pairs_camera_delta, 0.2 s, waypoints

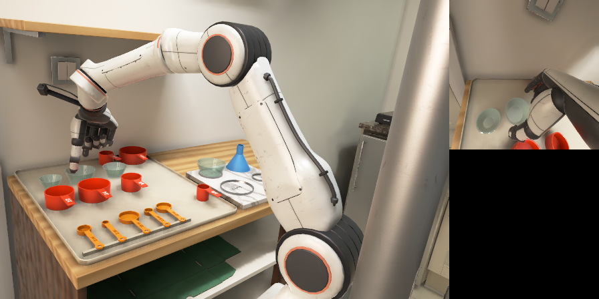R -423 25 1024, -29 92 27, -12 -32 94, 73, tips 21 2 176, 21 130 178, 9 62 106, -14 57 94, -30 56 84. Base. Camera 1328, 9 -95 -30

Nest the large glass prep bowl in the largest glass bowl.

position x=+0 y=+3 z=+2 grip=-7 thumb thumb_x=+0 thumb_y=+7 thumb_z=+1 index index_x=+0 index_y=-5 index_z=+1 middle middle_x=+0 middle_y=+0 middle_z=-3 ring ring_x=+0 ring_y=+0 ring_z=-3 little little_x=+0 little_y=+0 little_z=-2
